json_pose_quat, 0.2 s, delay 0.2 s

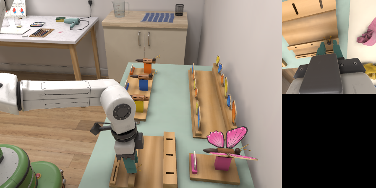R 715 -299 67, 12 -1 -99, -7 -100 1, 28. Base. Camera 759 -765 638, -2 83 -56, 100 2 -2
{"arm": {"position": [0.715, -0.299, 0.067], "rotation": [0.005, 0.997, -0.035, 0.062], "gripper": 0.028}, "base": [0.000, 0.000, 0.000]}

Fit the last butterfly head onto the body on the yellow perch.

{"arm": {"position": [0.718, -0.298, 0.041]}}
